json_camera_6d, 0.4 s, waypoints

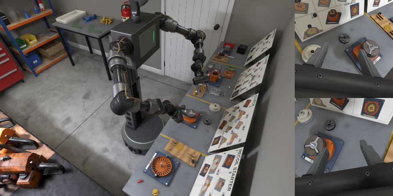R 272 145 1188, 78 42 47, 4 71 -70, 69. L 429 -46 1320, 20 96 -17, -98 19 -10, 66. Base. Camera 1100, -6 -70 -71
{"right": {"position": [0.272, 0.145, 1.188], "rotation": [0.629, -0.565, -0.535, 0.042, 0.711, -0.702], "gripper": 0.069}, "left": {"position": [0.429, -0.046, 1.320], "rotation": [0.067, -0.186, -0.980, -0.977, 0.188, -0.103], "gripper": 0.066}, "base": [0.000, 0.000, 0.000]}

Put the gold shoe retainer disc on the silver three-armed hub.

{"right": {"position": [0.216, 0.235, 1.146], "rotation": [0.546, -0.458, -0.702, -0.274, 0.694, -0.666], "gripper": 0.069}, "left": {"position": [0.429, -0.046, 1.320], "rotation": [0.067, -0.186, -0.980, -0.977, 0.188, -0.103], "gripper": 0.066}, "base": [0.000, 0.000, 0.000]}
